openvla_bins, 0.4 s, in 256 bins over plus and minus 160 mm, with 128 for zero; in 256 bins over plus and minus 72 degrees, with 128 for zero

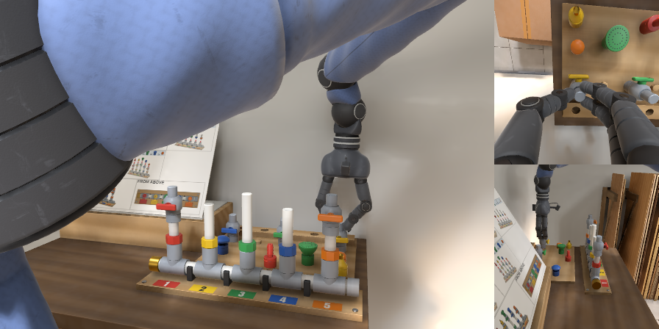R 226 138 913, -2 99 14, -95 -6 29, 7, tips 0 -14 176, 15 14 178, -15 18 178. Camera 1168, -1 -99 -14

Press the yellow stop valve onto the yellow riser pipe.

124 104 123 128 128 128 0 128 128 128 128 127 127 128 127 127
